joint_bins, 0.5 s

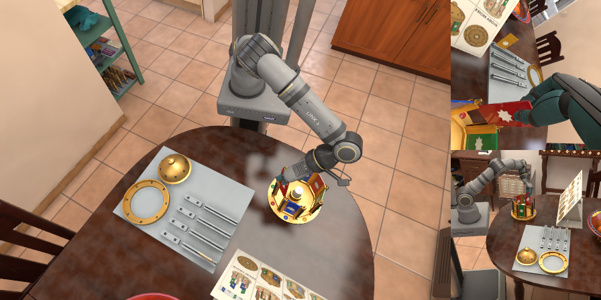R joints -7 49 50 83 -66 97 121, 455 193 215, -16 -14 -98, 52 -85 4, 0, tips 12 33 105, 17 45 106, 3 45 106. Torso joints 581. Base. Camera 776 93 918, -48 -13 -87, -22 97 -2

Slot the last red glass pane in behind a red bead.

107 169 111 90 121 132 116 0 128 128 128 128 128 128 128 128 128 128 128 128 128
